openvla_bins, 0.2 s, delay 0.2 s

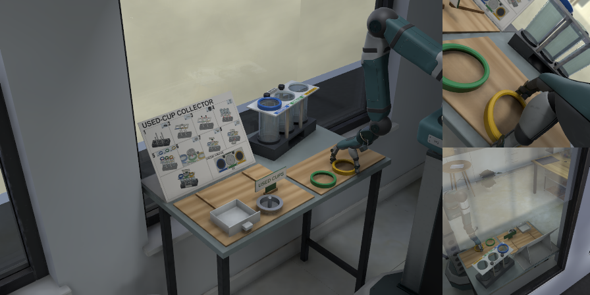R 472 67 1970, 2 87 50, -71 -34 62, 92, tips 15 -9 123, 21 99 126, 4 98 125. Base. Camera 1077, -3 -87 -50

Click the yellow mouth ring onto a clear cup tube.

128 127 127 128 128 128 197 128 131 128 128 126 128 128 126 128 128 128 128
